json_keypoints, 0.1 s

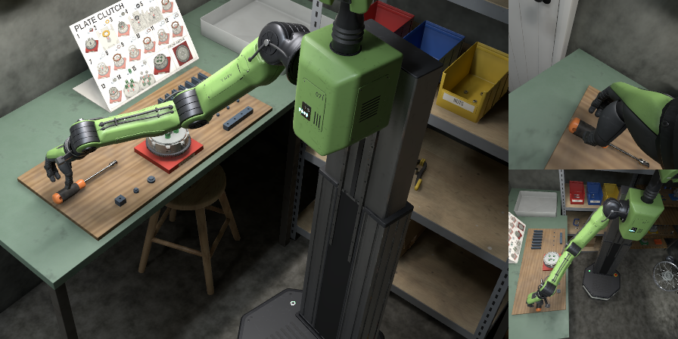R 538 -528 935, 10 6 -99, 20 -98 -4, 38, tips 15 21 124, 24 74 125, 6 74 125, -10 40 66. Base. Camera 1006 868 2317, -46 -56 -69, -79 61 4
{"arm": {"points": [526.6, -535.1, 1054.6, 532.2, -499.5, 936.6, 544.1, -556.3, 934.3], "thumb": [15.2, 21.0, 124.2], "index": [23.5, 73.7, 125.3], "middle": [5.9, 74.4, 125.2], "ring": [-10.1, 40.1, 65.7]}, "base": [0.0, 0.0, 0.000]}

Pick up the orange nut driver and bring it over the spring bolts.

{"arm": {"points": [536.5, -540.1, 1048.6, 531.7, -499.4, 932.0, 543.6, -556.8, 926.4], "thumb": [15.2, 19.3, 124.2], "index": [23.5, 74.5, 125.2], "middle": [5.9, 73.1, 124.9], "ring": [-10.1, 40.0, 65.5]}}
